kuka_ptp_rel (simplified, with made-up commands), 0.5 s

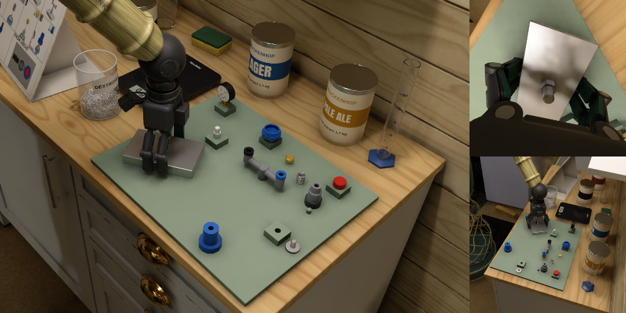R joints 139 -10 -15 104 27 -41 39, 741 -278 28, 0 0 -100, 91 41 0, 92. Torso joints 593. Camera 123 -903 827, 60 43 -68, 63 -77 6

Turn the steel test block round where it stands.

PTP_REL {A1 1.09, A2 -0.25, A3 -0.14, A4 0.29, A5 -0.21, A6 -0.76, A7 0.13}
GRIP(76.0)
